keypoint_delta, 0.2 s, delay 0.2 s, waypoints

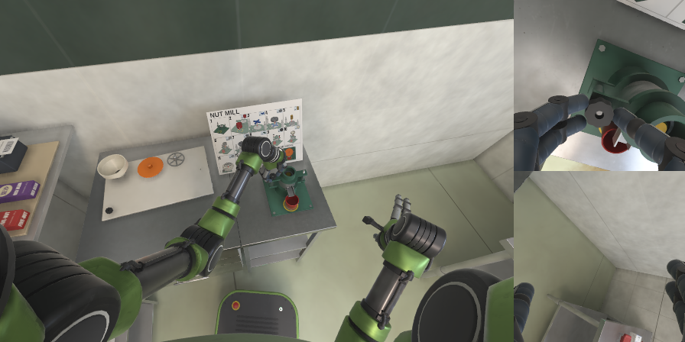R 414 671 258, 42 62 66, 34 -78 52, 126, tips 0 -75 146, 12 74 147, -12 74 147. L 67 782 487, 2 100 0, 89 -2 45, 23, tips 0 21 145, 12 -19 146, -12 -20 146. Base. Camera 918, 0 84 55, 100 0 0

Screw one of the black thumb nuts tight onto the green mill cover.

R500500501t500500500i500500500m500500500 L501500498478499503522500509t500485494i500511496m500513496 B500500500
